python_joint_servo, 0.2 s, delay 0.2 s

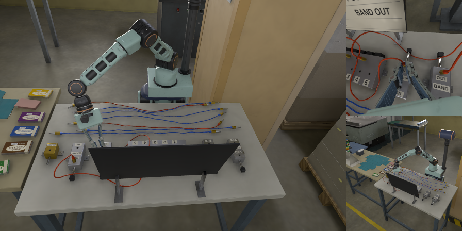R joints 27 42 -27 84 61 64 -104, 576 -320 1010, 51 28 -82, 44 -90 -4, 11. Torso joints 372. Base. Camera 1203 -153 1809, -72 14 -68, 11 99 9
arm.servo_j([0.473, 0.738, -0.466, 1.463, 1.062, 1.110, -1.812])
arm.gripper.move(0.011)
torso.move(0.372)
base.move(0.000, 0.000, 0.000)

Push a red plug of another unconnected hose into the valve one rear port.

arm.servo_j([0.474, 0.737, -0.467, 1.462, 1.062, 1.111, -1.811])
arm.gripper.move(0.024)
